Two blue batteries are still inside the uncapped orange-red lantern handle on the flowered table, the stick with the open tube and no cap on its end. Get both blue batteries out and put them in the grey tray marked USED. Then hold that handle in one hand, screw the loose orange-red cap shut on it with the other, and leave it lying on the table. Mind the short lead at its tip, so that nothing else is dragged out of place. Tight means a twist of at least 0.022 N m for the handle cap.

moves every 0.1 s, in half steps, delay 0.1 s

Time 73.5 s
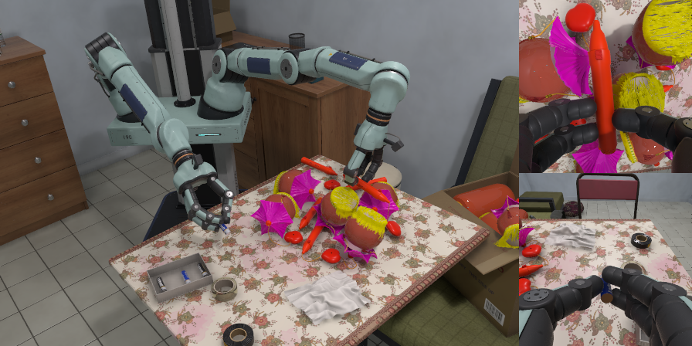C530 R457680502546554430416502446001t500486676i515505675m485514678e377600613 L551676535472596495443479420014t500518658i515481660m485482660e520619611

R413526445504512505500
R416524445505512503500
R418524448505510503500
R437518461504508505500
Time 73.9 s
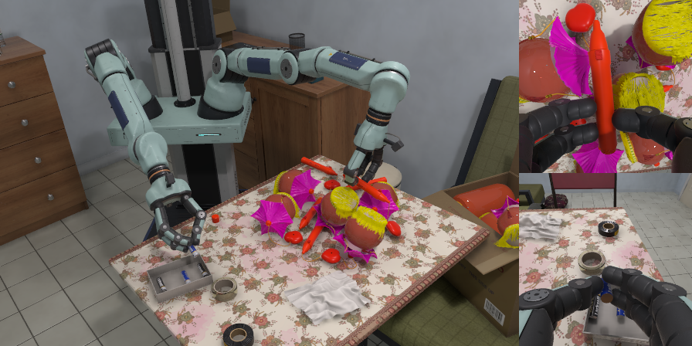C530 R438686491539557428412501453001t500486676i515505675m485514678e377604611 L551676535472596495443479420014t500518658i515481660m485482660e520619611

R456512472503506503500
R481504487501504502500
hold
hold
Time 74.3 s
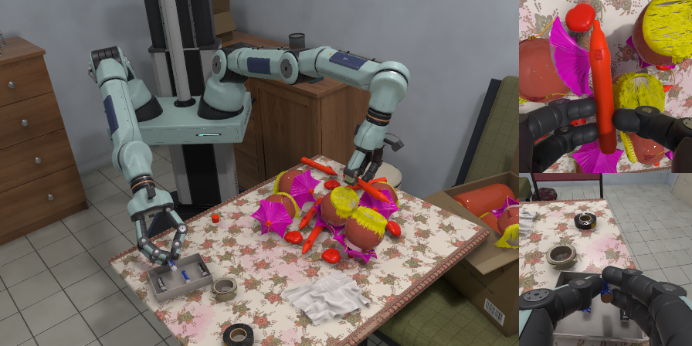C530 R430688485536559428410501456001t500486676i515505675m485514678e379607610 L551676535472596495443479420014t500518658i515481660m485482660e520619611

R498500501
hold
hold
R503510500
R504520499
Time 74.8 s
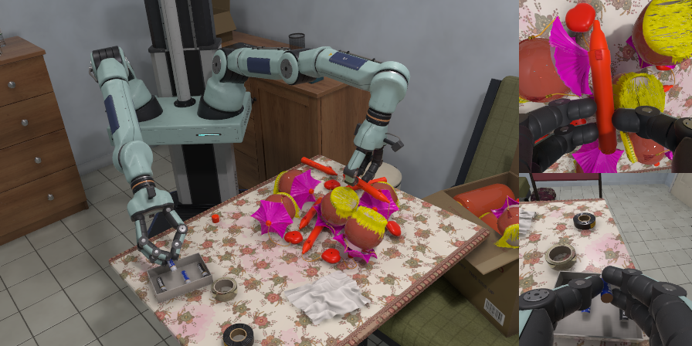C530 R430688486535559428410500456001t500486676i515505675m485514678e379607610 L551676535472596495443479420014t500518658i515481660m485482660e520619611

R507536499
R508544501
R508542501
R503532500
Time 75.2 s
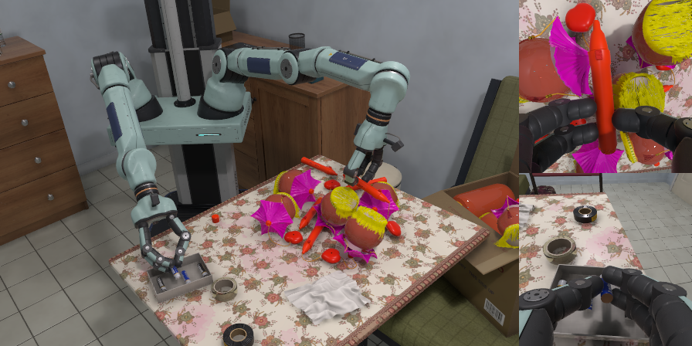C530 R432696486535560428410500456001t500486676i515505675m485514678e379613608 L551676535472596495443479420014t500518658i515481660m485482660e520619611

R500520500
R500512500t500505498m500492497
Rt500502499m500497499
Rt500499500m500501500
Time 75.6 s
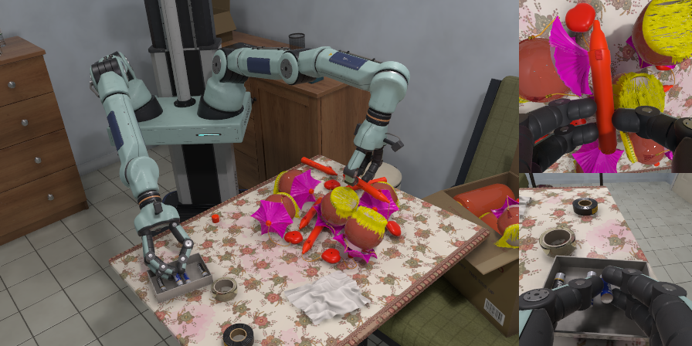C530 R432700486535559428410500456001t500486676i515505675m485514678e378615607 L551676535472596495443479420014t500518658i515481660m485482660e520619611

Ri500501500
Rt500499500i500502500m500501500
Rt500499500m500501500
Rt500497500i500504501m500503500
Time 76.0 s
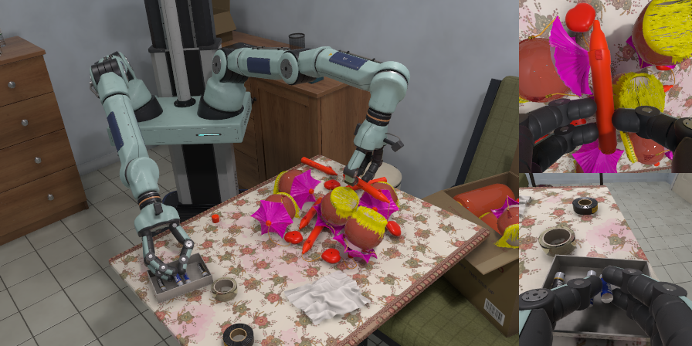C530 R432700485535559428410500456004t500485676i515506675m485516678e378615607 L551676535472596495443479420014t500518658i515481660m485482660e520619611

Rt500494500i500509501m500505499
Ri500511502m500504500
Ri500510502m500502500
hold
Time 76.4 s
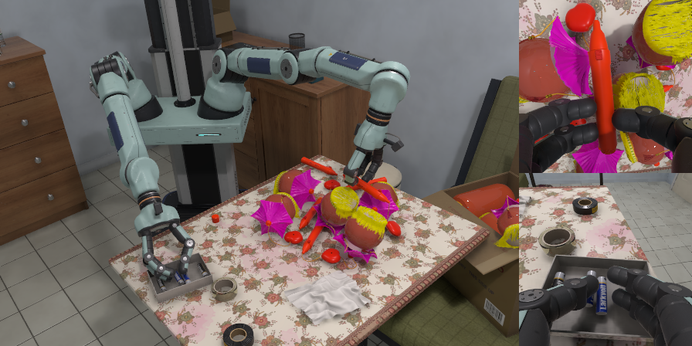C530 R432700485535559428410500456016t500479676i515515677m485520678e378615607 L551676535472596495443479420014t500518658i515481660m485482660e520619611

Ri500504501
hold
hold
R500490500
R500480500
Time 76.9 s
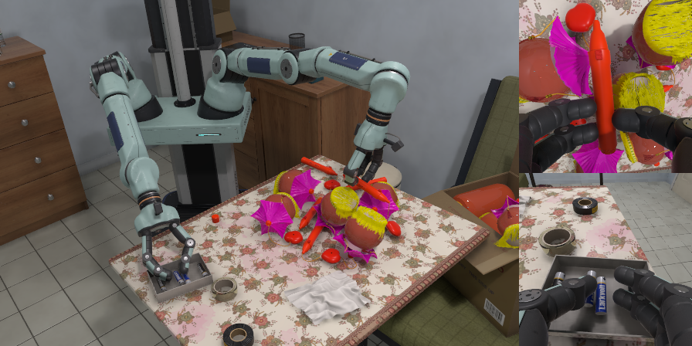C530 R432700485535559428410500456019t500478676i515520678m485520678e378615608 L551676535472596495443479420014t500518658i515481660m485482660e520619611

R500462503
R501454507501498502500t500497500i500503500m500502500
R507458518504490507500t500494500i500507500m500506500
R510472531506484513500t500493500i500507500m500507500 Li500511494m500509495
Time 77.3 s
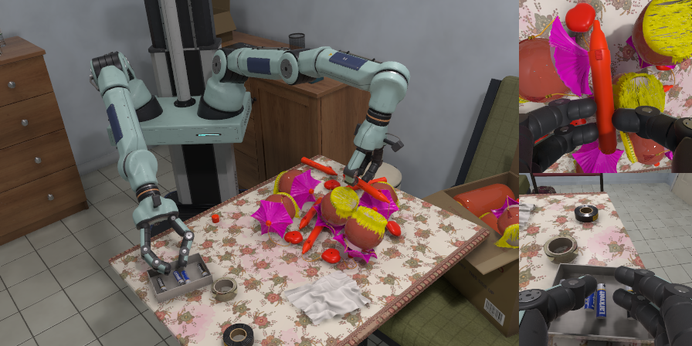C530 R433692486536560428411500455021t500477676i515521678m485521678e380608610 L551676535472596495443479420014t500518658i515481660m485482660e520619611

R513484541510478518500
R514492548512474521500
R515496550514472523500e535478523
R515498553514472523500i500501500e533482522
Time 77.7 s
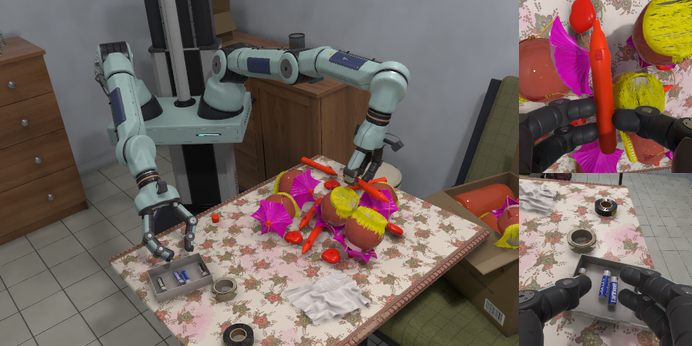C530 R436689496539569439420492440033t500471676i515527678m485527678e386601615 L551676535472596495443479420014t500518658i515482659m485482660e520618611

R518500553514472523500
R517500551514472523500
R517498551514472523500
R516498554512472521500
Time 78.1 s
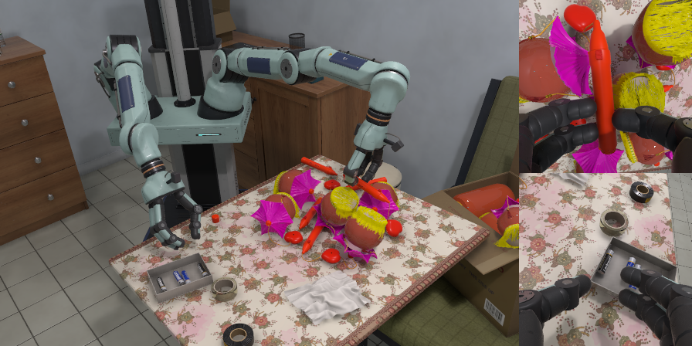C530 R439689507537580454436486424034t500471676i515528678m485527678e391599619 L551676535472596495443479420014t500518658i515482659m485482660e520619611

R518498553512472521500
R517498551514472523500
R519498552514470523500
R519500552514470523500
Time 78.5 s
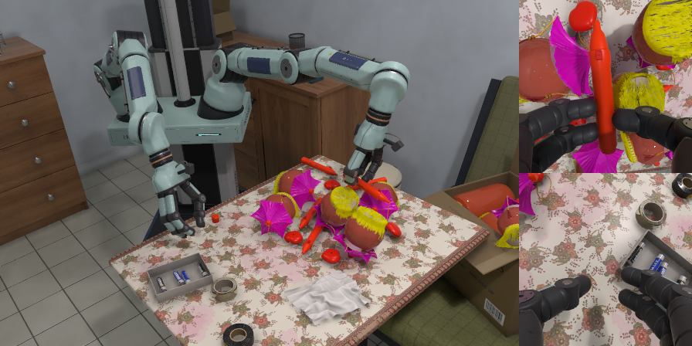C530 R442689518532589468455484412034t500471676i515528678m485527678e396598621 L551676535472596495443479420014t500518658i515482659m485482660e520619611

R519500552514472523500
R519500552514472523500
R518498553514472523500
R518500553514472523500
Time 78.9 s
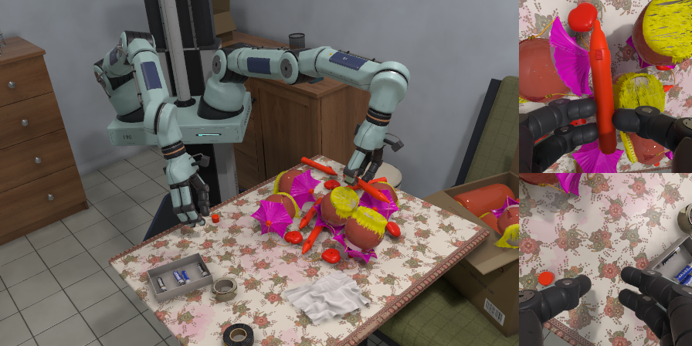C530 R446689530522596482477487404034t500471676i515528678m485527678e401600623 L551676535472596495443479420014t500518658i515482659m485482660e520619611

R519500552514472523500
R519500552514472523500
R519500552512472521500
R518500547511474519500
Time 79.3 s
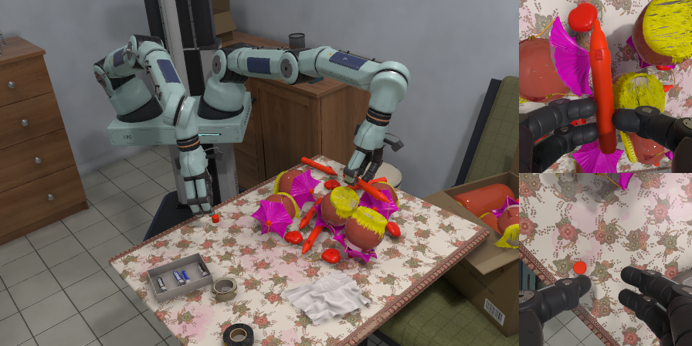C530 R449688541509599494498494400034t500471676i515528678m485527678e406605625 L551676535472596495443479420014t500518658i515482659m485482660e520619611

R513502538510480515500
R509502524508488509500
R505502512504494505500
R501500504
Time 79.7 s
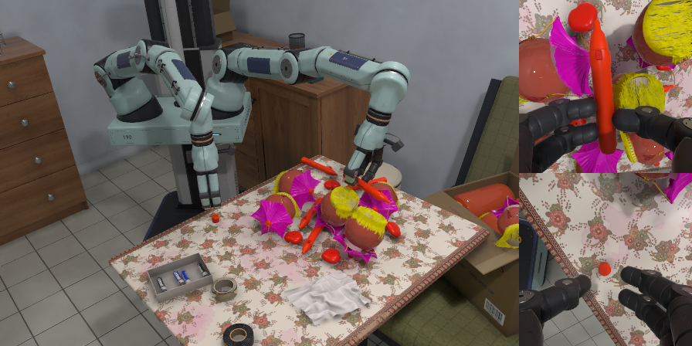C530 R452689548500600500511500401034t500471676i515528678m485527678e409608626 L551676535472596495443479420014t500518658i515482659m485482660e520619611

hold
hold
R497508500
R497516500
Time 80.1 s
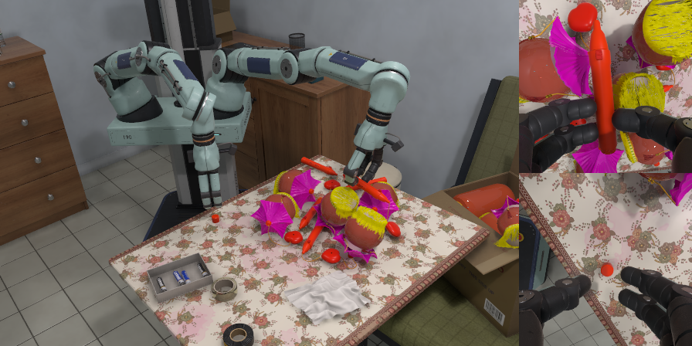C530 R452689548500600500512500401034t500471676i515528678m485527678e410609626 L551676535472596495443479420014t500518658i515482659m485482660e520619611

R498530501
R498540501
R498544501
R497542500
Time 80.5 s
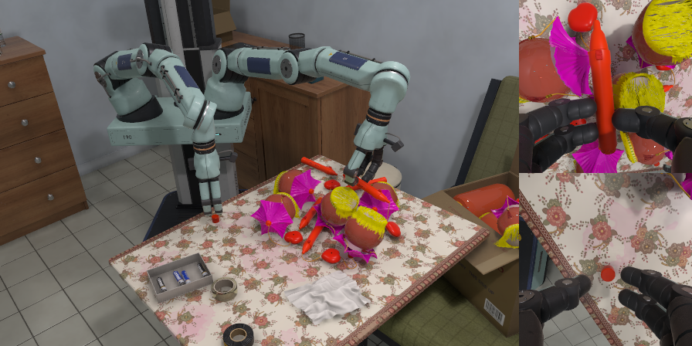C530 R451697548500600500512500401034t500471676i515528678m485527678e410611625 L551676535472596495443479420014t500518658i515482659m485482660e520619611

R500534500
R500526500
R500518500
R500510500
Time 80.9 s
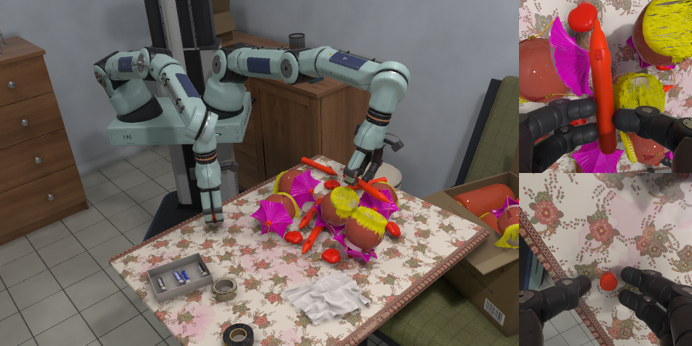C530 R451703548500600500512500401034t500471676i515528678m485527678e410613624 L551676535472596495443479420014t500518658i515482659m485482660e520619611

R500504500
hold
Ri500499500m500498500
Rt500504500i500495500m500495500
hold
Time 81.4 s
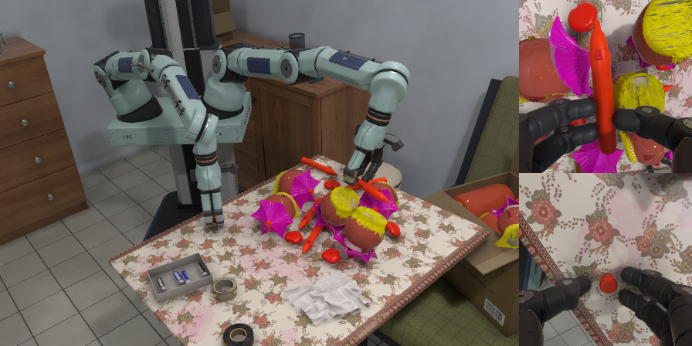C530 R451704548500600500512500401032t500472676i515527678m485526678e411614624 L551676535472596495443479420014t500518658i515482659m485482660e520619611

Ri500495500m500495500
Rt500504501i500495500m500495500
Rt500504501i500495500m500495500
Rt500504500i500495500m500495500
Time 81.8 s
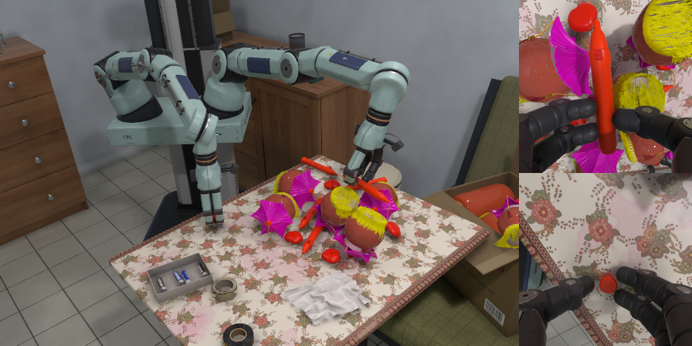C530 R451704548500600500512500401021t500477677i515520678m485520678e411614624 L551676535472596495443479420014t500518658i515482659m485482660e520619611

Rt500505500i500495500m500495500
Rt500506500i500495500m500495500
Ri500495500m500495500
Rt500500499i500499500m500495500
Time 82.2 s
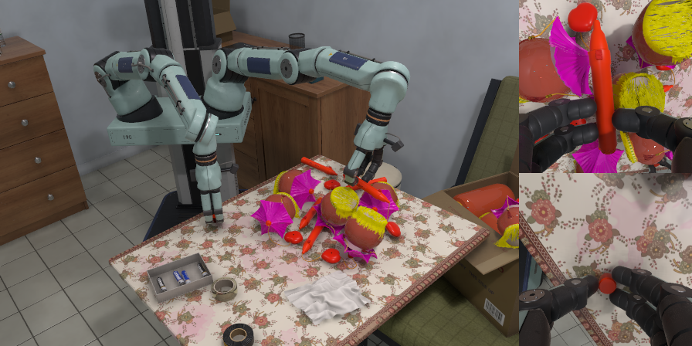C530 R451704548500600500512500401012t500481677i515516678m485515678e411614624 L551676535472596495443479420014t500518658i515482659m485482660e520619611

Rt500505498i500497499m500496499
Rt500513494i500491496m500491496
Rt500520492i500486494m500487494
Rt500515494i500489496m500490495
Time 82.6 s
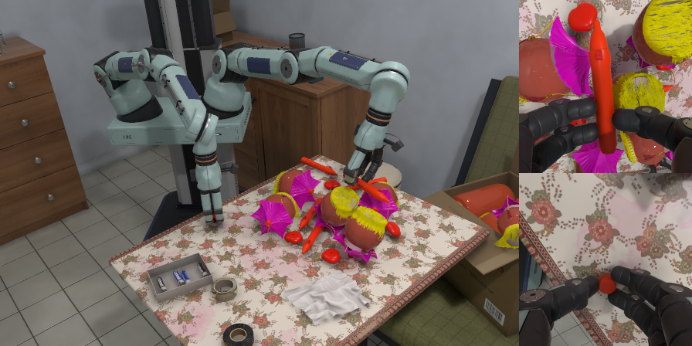C530 R451704548500600500512500401009t500483676i515515678m485514678e411614624 L551676535472596495443479420014t500518658i515482659m485482660e520619611

Rt500514494i500489496m500489495
hold
Rt500514494m500488495
Rt500515494i500488495
R500498500m500487495
